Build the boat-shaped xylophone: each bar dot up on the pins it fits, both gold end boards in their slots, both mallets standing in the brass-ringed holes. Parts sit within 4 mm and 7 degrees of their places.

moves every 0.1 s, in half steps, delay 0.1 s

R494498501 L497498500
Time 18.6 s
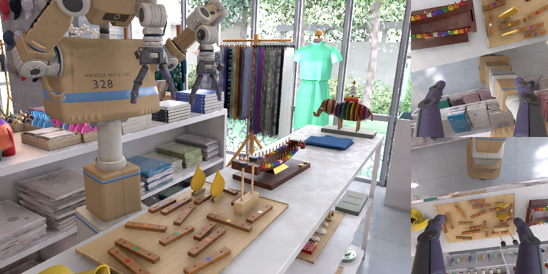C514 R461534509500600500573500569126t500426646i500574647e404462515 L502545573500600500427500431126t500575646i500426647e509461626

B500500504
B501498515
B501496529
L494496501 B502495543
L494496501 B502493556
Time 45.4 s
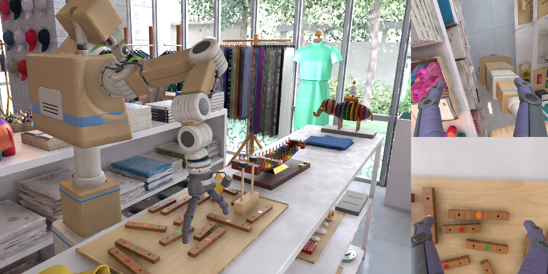C514 R502609446514598490441500419126t500411637i500588637e501505494 L399560672500600500572500430126t500575646i500426647e347485684

R500510500
R499522502
R497532500
R497534500
R497530500
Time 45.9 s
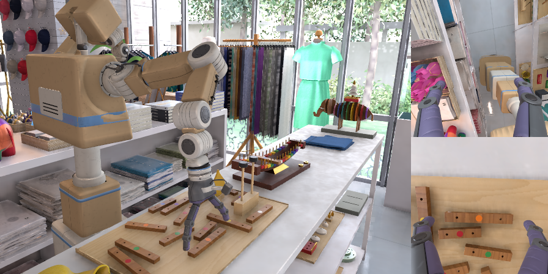C514 R502614446514599490441500419126t500411637i500588637e501508492 L399559672500600500572500430126t500575646i500426647e347485684

R499522502
R497510500
hold
hold
Rt500506504i500495504
hold
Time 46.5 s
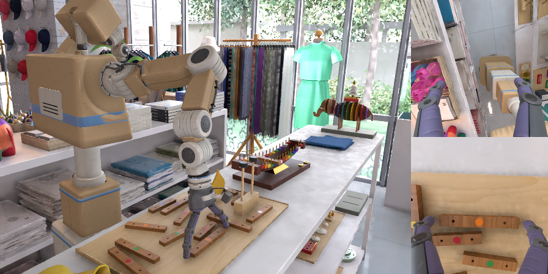C514 R502619446514598490441500419126t500411637i500588637e500510490 L399559672500600500572500430126t500575646i500426647e347485684

Ri500495504
Rt500504503i500494504
Rt500503502i500493504
Rt500504502i500493504
Rt500501501i500496502
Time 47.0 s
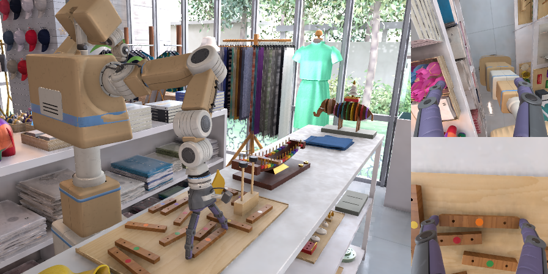C514 R502619446514598490441500419126t500419642i500581643e500510490 L399559672500600500572500430126t500575646i500426647e347485684

Rt500505502i500490504
Rt500511504i500480506
Rt500516506i500473508
R497496500
R499480502t500517506i500474507
R501460506500498500500
R503434518500492500500
R509416530500488500500e507448548
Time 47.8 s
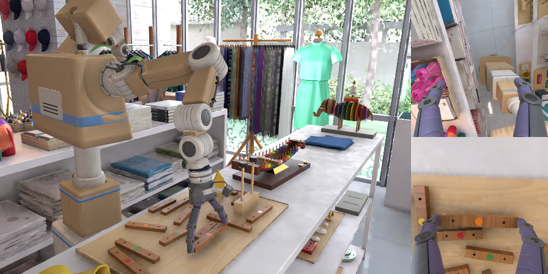C514 R503615446514598490442500419126t500420643i500577644e501508492 L399559672500600500572500430126t500575646i500426647e347485684

R516408544500482500500
R521404556501478498500
R521404559502476501500
R523404560502476501500
R526412566502474501500
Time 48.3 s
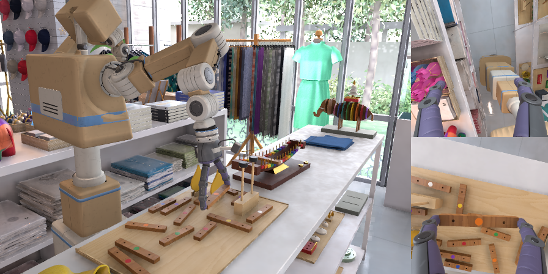C514 R508589460516598492458499409126t500420643i500578644e502494509 L399560672500600500572500430126t500575646i500426647e347485684

R528424575503470500500
R532446586502466501500
R536464592500462500500
R539478597502460501500
R539484597503460500500e483490571
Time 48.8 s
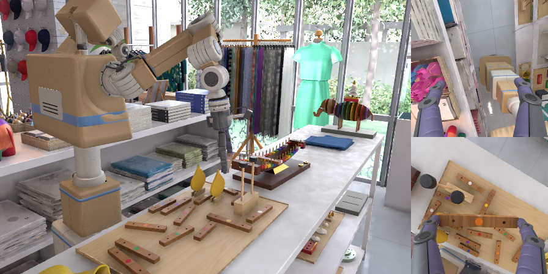C514 R517575481517598497486499401126t500420643i500578644e499484530 L399560672500600500572500430126t500575646i500426647e347485684

R538488599503460500500e481492567
R536490597501462498500e482500566
R538494599500460500500e482506563
R541498598500460500500
R538500596501462498500
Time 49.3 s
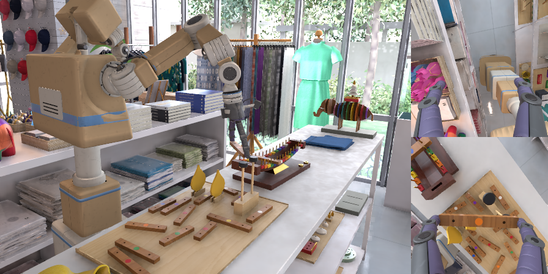C514 R528573508516599503523499403126t500420643i500578644e495484548 L398560672500600500572500430126t500575646i500426647e347485684

R539504597503462500500
R539516597503460500500
R539530597501460498500
R539536597501462498500
R537538593501462498500
